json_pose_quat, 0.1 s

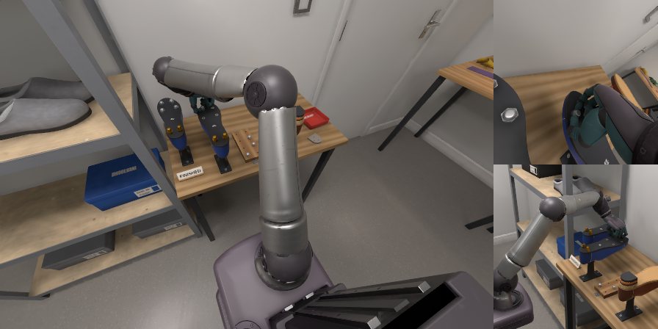R 658 30 166, 0 1 -100, 54 -84 0, 5, tips 19 33 106, 18 61 108, 7 44 63, -10 41 57, -21 40 52. Base. Camera 11 124 626, 56 -25 -79, -40 -91 0
{"arm": {"position": [0.658, 0.030, 0.166], "rotation": [0.003, -0.960, -0.281, -0.002], "gripper": 0.005, "thumb": [0.019, 0.033, 0.106], "index": [0.018, 0.061, 0.108], "middle": [0.007, 0.044, 0.063], "ring": [-0.010, 0.041, 0.057], "little": [-0.021, 0.040, 0.052]}, "base": [0.000, 0.000, 0.000]}

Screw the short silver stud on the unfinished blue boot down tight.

{"arm": {"position": [0.657, 0.031, 0.166], "rotation": [-0.001, -0.964, -0.267, -0.002], "gripper": 0.006, "thumb": [0.019, 0.030, 0.106], "index": [0.018, 0.063, 0.108], "middle": [0.007, 0.043, 0.065], "ring": [-0.010, 0.040, 0.058], "little": [-0.021, 0.040, 0.053]}}
